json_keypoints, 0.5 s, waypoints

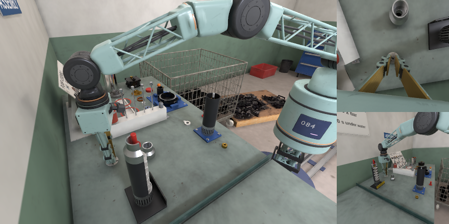R 935 -604 32, 0 0 -100, 63 77 0, 16. Base. Camera 1116 -163 508, -64 -53 -55, -63 78 -1
{"arm": {"points": [935.2, -603.7, 152.2, 924.1, -617.5, 32.1, 946.7, -590.0, 32.2]}, "base": [0.0, 0.0, 0.000]}

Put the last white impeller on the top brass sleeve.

{"arm": {"points": [840.8, -550.5, 256.8, 833.3, -563.0, 136.9, 848.8, -538.4, 136.8]}, "base": [-0.1, 0.1, 0.000]}
